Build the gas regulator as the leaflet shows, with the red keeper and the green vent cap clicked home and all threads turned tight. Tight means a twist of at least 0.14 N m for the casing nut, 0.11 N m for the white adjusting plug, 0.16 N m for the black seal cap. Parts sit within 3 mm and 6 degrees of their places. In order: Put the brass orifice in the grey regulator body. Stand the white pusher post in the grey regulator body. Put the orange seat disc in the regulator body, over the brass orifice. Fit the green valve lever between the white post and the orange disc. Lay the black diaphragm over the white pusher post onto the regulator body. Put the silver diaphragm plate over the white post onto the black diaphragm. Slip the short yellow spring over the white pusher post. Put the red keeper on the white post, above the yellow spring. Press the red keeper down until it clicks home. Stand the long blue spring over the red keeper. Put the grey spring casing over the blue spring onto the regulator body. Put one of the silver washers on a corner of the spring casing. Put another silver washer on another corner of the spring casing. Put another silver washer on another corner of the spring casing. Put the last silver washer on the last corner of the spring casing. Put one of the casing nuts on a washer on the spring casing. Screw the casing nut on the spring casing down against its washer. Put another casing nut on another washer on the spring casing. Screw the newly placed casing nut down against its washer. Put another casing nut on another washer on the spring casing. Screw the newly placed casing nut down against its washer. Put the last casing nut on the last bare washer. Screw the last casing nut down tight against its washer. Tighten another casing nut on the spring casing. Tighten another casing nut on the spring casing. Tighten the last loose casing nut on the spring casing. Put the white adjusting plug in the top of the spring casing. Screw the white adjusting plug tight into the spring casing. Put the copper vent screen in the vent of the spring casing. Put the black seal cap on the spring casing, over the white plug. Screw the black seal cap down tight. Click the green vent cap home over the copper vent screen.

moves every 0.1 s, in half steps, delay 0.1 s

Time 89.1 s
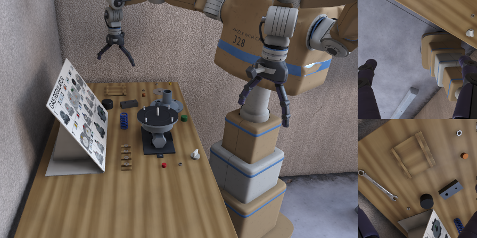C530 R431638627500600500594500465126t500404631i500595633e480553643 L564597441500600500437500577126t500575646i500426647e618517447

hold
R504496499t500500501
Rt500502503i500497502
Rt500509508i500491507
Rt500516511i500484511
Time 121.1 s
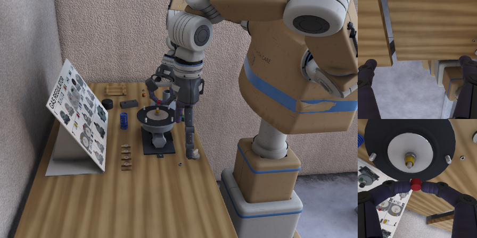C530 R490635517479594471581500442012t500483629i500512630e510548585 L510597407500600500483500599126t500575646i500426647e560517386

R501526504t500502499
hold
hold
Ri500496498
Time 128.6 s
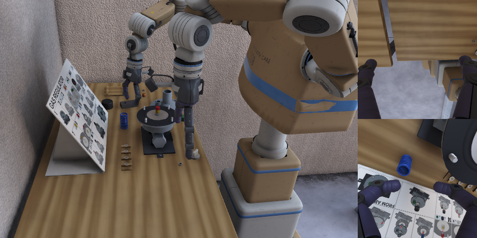C530 R459646537488599492550499413046t500468631i500531631e506555574 L510597407500600500483500599126t500575646i500426647e560517386

R485548510t500501500i500499500
R500526500
R504508499
hold
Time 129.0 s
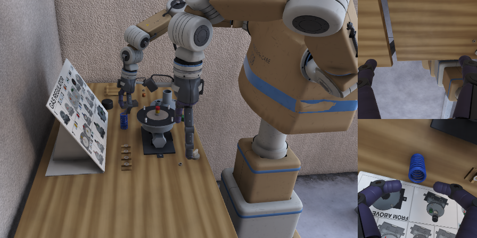C530 R453657540485599492542499409044t500470630i500530631e506563573 L510597407500600500483500599126t500575646i500426647e560517386

hold
hold
R501510502
R501526502501502502500
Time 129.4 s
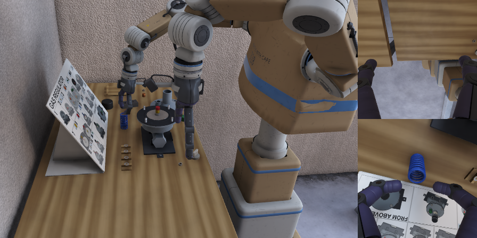C530 R453657539484598492542499409044t500470630i500530631e506563573 L510597407500600500483500599126t500575646i500426647e560517386

R501536502
R501540502
R503536500500500500500
R504530502
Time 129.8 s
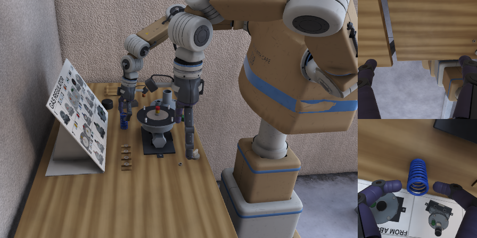C530 R453666540484598493541500409044t500470630i500530631e506568570 L510597407500600500483500599126t500575646i500426647e560517386

R503514500
hold
hold
hold
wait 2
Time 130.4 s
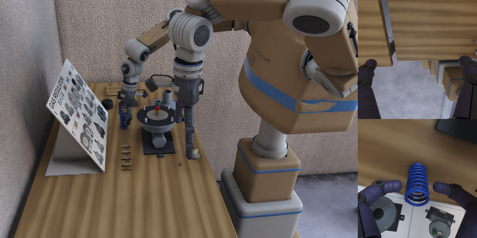C530 R453669540484598493541500409044t500470630i500530631e506572568 L510597407500600500483500599126t500575646i500426647e560517386

Rt500513500i500488500
hold
Rt500505500i500494500
R504498502t500497499i500499498
Rt500500498i500496496
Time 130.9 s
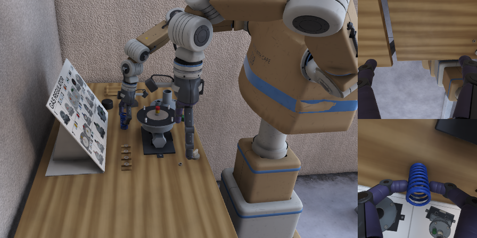C530 R453669540484598493541500409027t500479631i500523632e506571569 L510597407500600500483500599126t500575646i500426647e560517386

Rt500502497i500494496
Rt500503498i500496498
Rt500505499i500494499
Rt500505499
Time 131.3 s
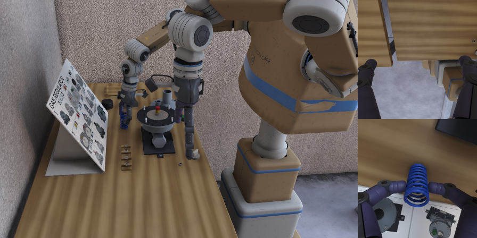C530 R453669540484598493541500409027t500477629i500521629e506572569 L510597407500600500483500599126t500575646i500426647e560517386

Rt500505499i500493498
Rt500505498
Ri500492497
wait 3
R506476500
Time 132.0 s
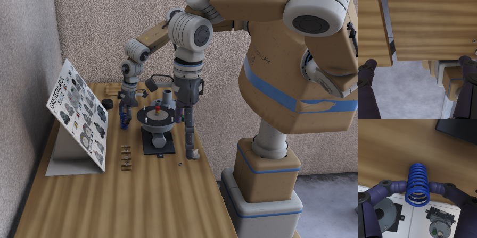C530 R453669540484598493541500409026t500479629i500522630e506572569 L510597407500600500483500599126t500575646i500426647e560517386

R506452500e495468507
R504422499500498500500e498442510
R510398497500494500500e499430517
R527386488499484498500
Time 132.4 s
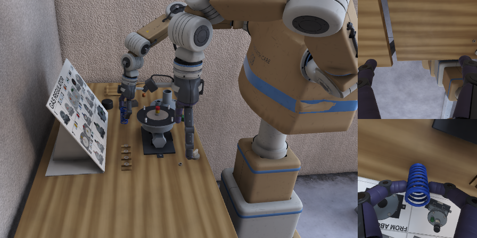C530 R453660539484598493542500409026t500479629i500522630e506564571 L510597407500600500483500599126t500575646i500426647e560517386

R546386477499472498500
R570402465500458500500
R587420455500446500500
R599432450500440497500
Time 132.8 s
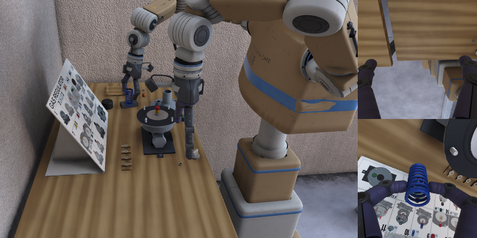C530 R462637534485598489558500419026t500479629i500522630e508548579 L510597407500600500483500599126t500575646i500426647e560517386

R602442447500438497500
R598462449502440499500e509466492
R587484455502446499500e504476483
R555510472500466497500
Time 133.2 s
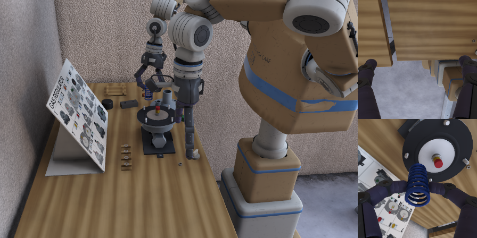C530 R482626524490598484587501451026t500479629i500522630e511539581 L510597407500600500483500599126t500575646i500426647e560517386

R524528488
R507524499499496498500
hold
L504496502
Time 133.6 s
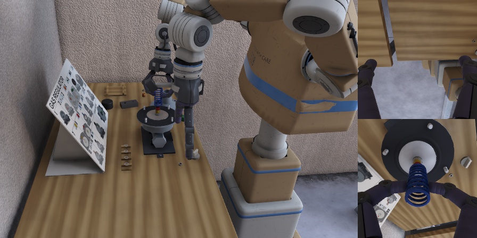C530 R489630520494598483594500466026t500479629i500522630e510540579 L510597407500600500483500599126t500575646i500426647e560517386

R503498500
hold
R500502500502500499500
R502506499504500499500
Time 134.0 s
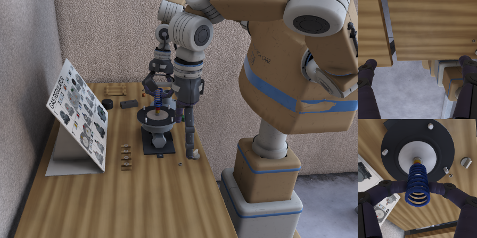C530 R489630520494598483594500466026t500479629i500522630e510541579 L510597407500600500483500599126t500575646i500426647e560517386

R502508499
R503508500
R503508500
R503510500
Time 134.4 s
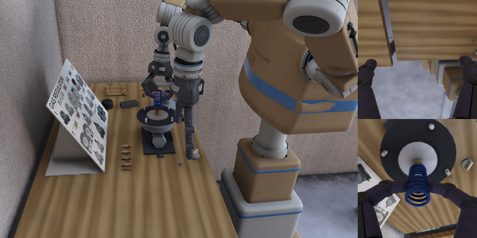C530 R489632519494599485594500466026t500479629i500522630e509541577 L510597407500600500483500599126t500575646i500426647e560517386

R501510502
R503508503
R503508503
R503508500
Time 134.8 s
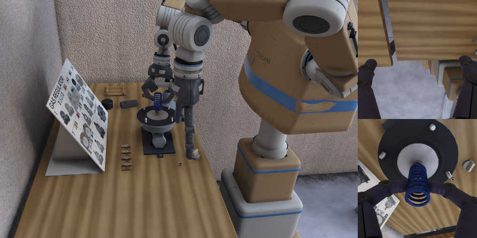C530 R489635519494599485594500466026t500479629i500522630e509543577 L510597407500600500483500599126t500575646i500426647e560517386

R503508500
R503508500
R501510502
R501510502
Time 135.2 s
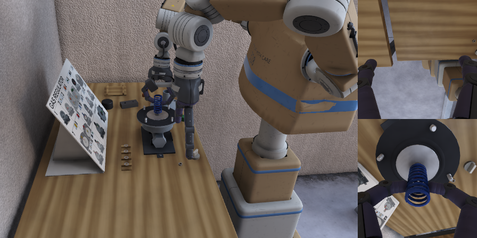C530 R489637519494599485594500466026t500479629i500522630e508545577 L510597407500600500483500599126t500575646i500426647e560517386

R504508502
R504508502
R503506500
hold
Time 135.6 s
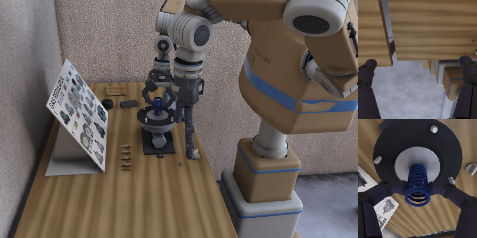C530 R489640519494599485594500466026t500479629i500522630e508547577 L510597407500600500483500599126t500575646i500426647e560517386

R501498502
hold
Ri500493498
Rt500502499i500496499
Rt500499500i500500501
R503496500t500498500i500502500
R503494500t500496500i500504500
